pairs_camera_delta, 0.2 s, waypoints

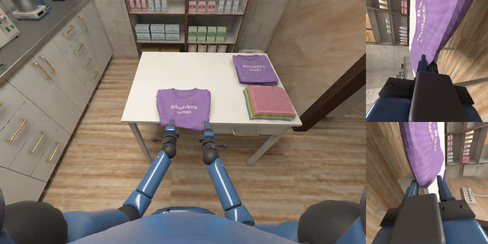R 133 30 885, 2 -60 80, 0 -80 -60, 50. L -64 4 908, 2 -60 80, -1 80 61, 8. Base. Head 0 55. Camera 1562, 0 -57 -82

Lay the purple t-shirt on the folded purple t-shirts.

R: position x=+0 y=-1 z=+0 rotation rx=+0.0 ry=+0.0 rz=+0.1 grip=-1 | L: position x=+0 y=+0 z=+0 grip=-3 | base forward=+0 left=+0 turn_left=+0.0
